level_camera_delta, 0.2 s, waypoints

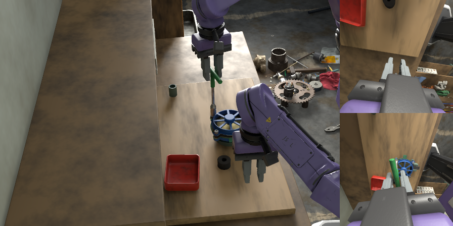R 61 766 1135, 0 100 -1, 95 0 32, 24. L 135 850 824, 0 100 0, 100 0 4, 21. Base. Camera 982, -5 62 78, 100 7 0

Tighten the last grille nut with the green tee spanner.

R500497500500500500500 L500500500 B500500500
